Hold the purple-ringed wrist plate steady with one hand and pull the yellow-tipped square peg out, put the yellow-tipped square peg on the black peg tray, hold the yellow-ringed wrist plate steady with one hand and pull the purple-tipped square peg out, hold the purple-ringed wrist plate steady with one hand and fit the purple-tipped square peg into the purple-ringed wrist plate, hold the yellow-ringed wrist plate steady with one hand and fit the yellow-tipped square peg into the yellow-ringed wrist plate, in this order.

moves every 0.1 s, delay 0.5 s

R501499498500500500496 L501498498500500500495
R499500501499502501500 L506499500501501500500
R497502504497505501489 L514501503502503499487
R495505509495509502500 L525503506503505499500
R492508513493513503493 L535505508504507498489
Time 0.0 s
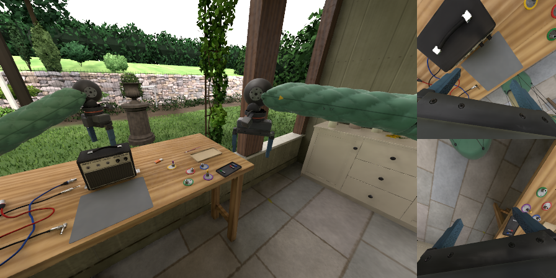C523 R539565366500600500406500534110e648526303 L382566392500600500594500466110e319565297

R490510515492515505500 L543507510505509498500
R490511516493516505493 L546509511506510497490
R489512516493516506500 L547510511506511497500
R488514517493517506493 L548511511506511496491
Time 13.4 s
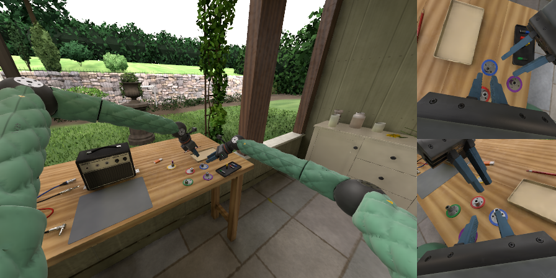C523 R495616437420559511514500599040e616584327 L479610442541587529559499419019e370512349

R457502506 L463502502500498500500
R465501505 L469501501500498500500
R476502503 L478500500
R485500501 L486499499500499501500
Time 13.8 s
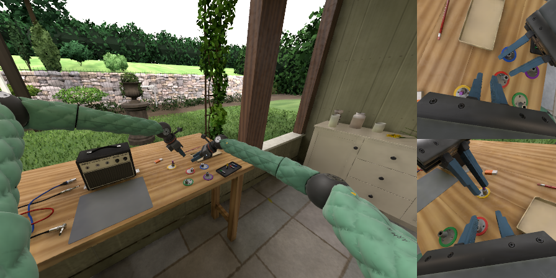C523 R472617441420559511514500599040e598583335 L457611444539587531562500421019e355519340

R493498500 L495499499
L499498499
R501498498
L500498498
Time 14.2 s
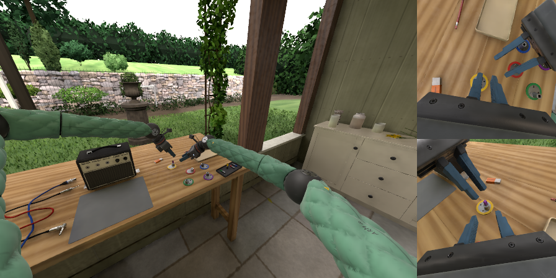C523 R455618444420559511514500599040e581582339 L443612445539586532564499423019e346526332

hold
R500498499
hold
hold
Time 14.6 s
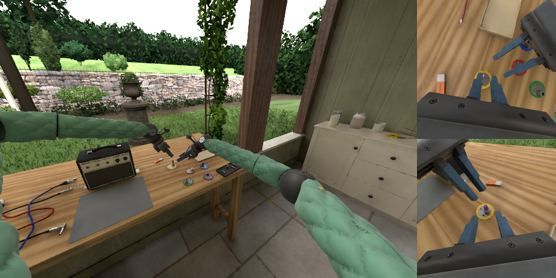C523 R452618445420559511514500599040e576582339 L440613445538587532564500423019e344527331

R501498498 L500498498
hold
R497502499 L501502499
R490510500 L503510501
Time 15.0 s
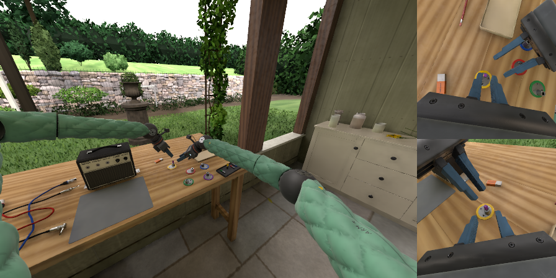C523 R452619445420559511514500599040e577582339 L440613445538587532564500423019e344527331

R483518500 L505518502
R480522501 L505521503
R483520501 L504519502
R487514499 L502513500
R493507499 L501507498
hold
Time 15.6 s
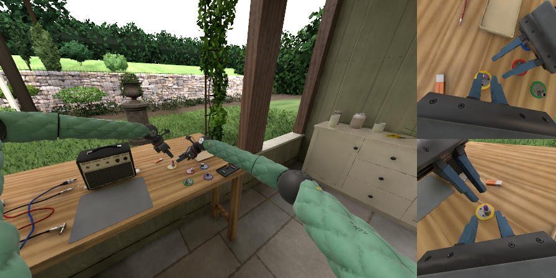C523 R450621445420559511514500599040e574584340 L440615446538587532564500423019e345528332

L501498498
R501498499500500500460
R501498499
hold
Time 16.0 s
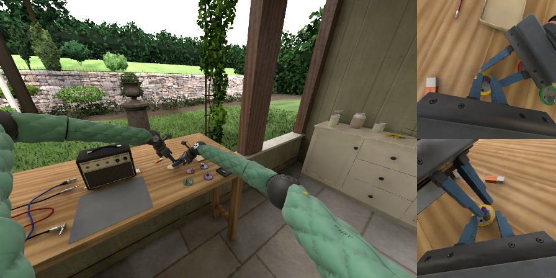C523 R443630446420559511514500599040e566588339 L442624447538587532564500423019e348528335

hold
hold
hold
hold
